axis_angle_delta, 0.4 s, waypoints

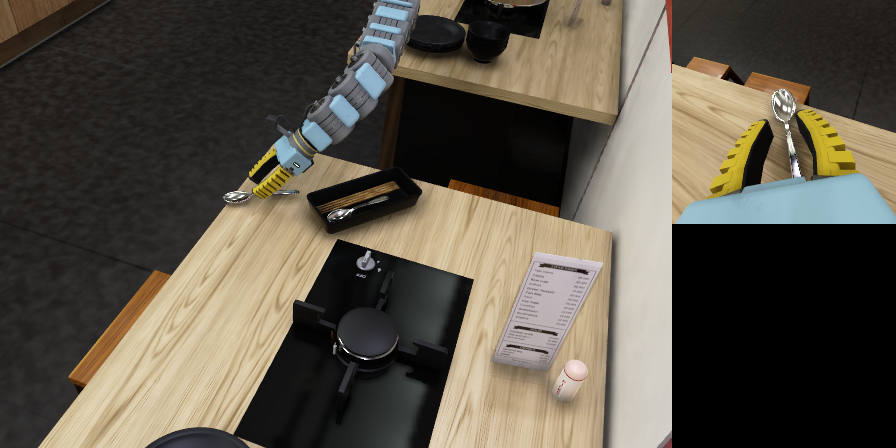R 893 22 34, 43 -59 -68, -81 -59 0, 34. Base. Camera 1806 522 897, -69 -23 -68, -37 93 5

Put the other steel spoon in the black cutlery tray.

position: 0.2 -0.3 -2.2; rotation: -0.26 0.13 -0.96 0.8; gripper: 2.2
base: 0.0 0.0 0.0
